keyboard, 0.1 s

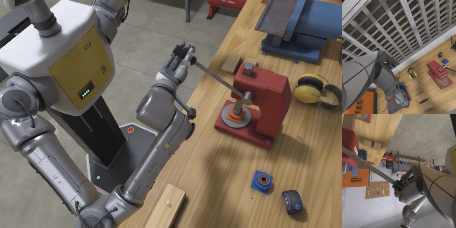R 13 470 522, 56 -39 73, -29 72 62, 0, tips 18 47 131, 23 58 134, 6 51 131, -11 54 130. L 196 165 721, 0 100 0, -88 0 47, 104, tips 9 10 133, 25 -112 135, 6 -113 135, -11 -113 131. Camera 1714, -8 84 54, 100 9 0

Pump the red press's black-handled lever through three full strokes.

R> d11 r12 s6 i2 j4
